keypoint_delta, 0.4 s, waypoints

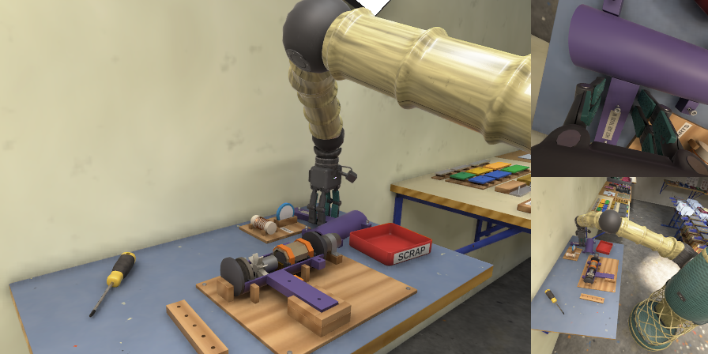R 171 396 1091, 0 100 1, -67 0 -75, 56. Base. Camera 411, 0 25 97, 100 -1 0

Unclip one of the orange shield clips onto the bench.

R498439494499500501502500498 B500500500
